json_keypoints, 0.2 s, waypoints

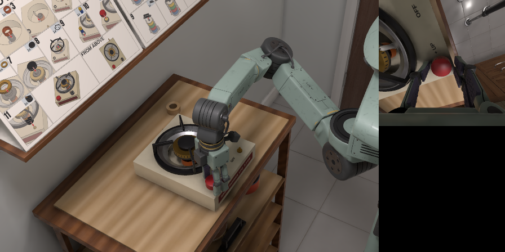R 544 173 99, 0 1 -100, -88 47 0, 55. Base. Camera 118 968 1172, 38 -62 -69, -88 -47 -7
{"arm": {"points": [544.3, 172.6, 218.9, 577.2, 155.7, 98.8, 511.4, 191.0, 99.0]}, "base": [0.0, 0.0, 0.000]}

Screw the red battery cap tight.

{"arm": {"points": [544.2, 172.6, 218.6, 569.7, 159.8, 98.5, 518.9, 187.1, 98.6]}}
